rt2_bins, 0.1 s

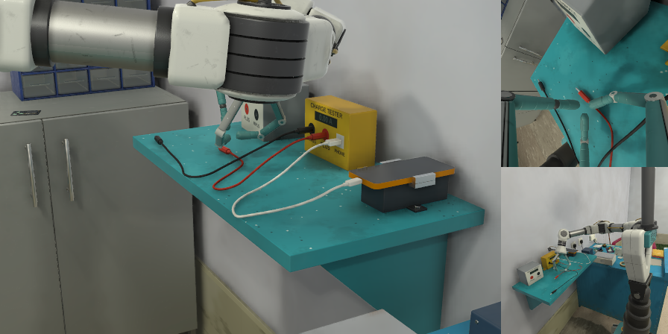R 518 164 21, -18 50 -85, 28 -80 -53, 19, tips 0 -16 167, 14 8 167, -14 8 167. Camera 189 -1012 375, 29 91 -31, 95 -31 -1

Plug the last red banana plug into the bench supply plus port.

0 128 130 121 128 128 128 228 128 128 128 128 128 128 128 128 128
